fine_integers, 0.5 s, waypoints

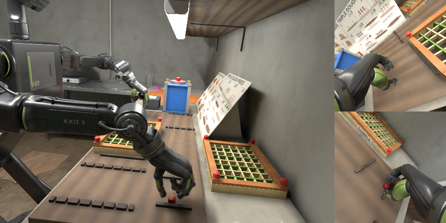R 659 -352 890, 0 0 -100, 97 26 0, 26, tips 15 26 124, 24 67 126, 6 67 125, -10 41 66, -22 39 60. L 443 271 935, 0 0 -100, -100 -1 0, 33, tips 15 -23 124, 24 -71 126, 6 -71 126, -10 -40 66, -21 -39 59. Base. Camera 658 -793 1232, -6 96 -28, 99 8 7
65899,-35164,89049,-19086,-24906,-45,2641,1519,2573,12419,2374,6717,12551,640,6711,12532,-962,4058,6554,-2173,3904,5987,44325,27105,93512,-22295,22107,59,3292,1549,-2292,12446,2392,-7076,12581,580,-7092,12564,-979,-3997,6554,-2125,-3872,5947,0,0,0

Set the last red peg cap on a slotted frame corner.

65975,-35182,87405,-19082,-24904,-45,2602,1493,2606,12417,2354,6721,12554,642,6758,12533,-963,4063,6529,-2158,3906,5998,44347,27101,93501,-22298,22108,60,3317,1539,-2306,12446,2394,-7069,12583,578,-7073,12558,-981,-4005,6518,-2097,-3873,5957,-2,2,0
